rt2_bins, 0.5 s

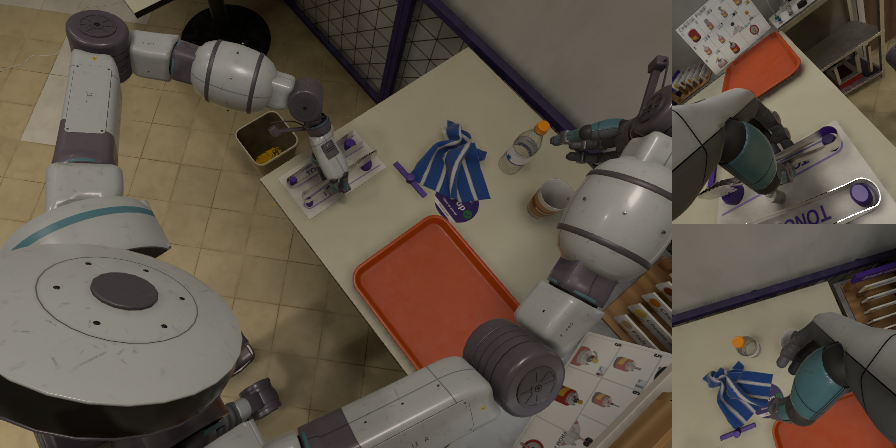R 957 -40 1110, -28 56 -78, 68 -46 -57, 46, tips 21 25 153, 34 91 155, 9 91 154. L 575 268 801, 0 -1 -100, -10 99 -1, 16, tips 21 -40 152, 33 -76 154, 9 -77 153. Base. Camera 287 -149 1884, 21 26 -94, 84 -54 3

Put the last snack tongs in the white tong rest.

0 128 128 128 128 128 128 156 128 128 128 128 128 128 128 128 128 128 128 127 128 128 128 210 127 140 131 129 119 130 128 122 129 128 128 128
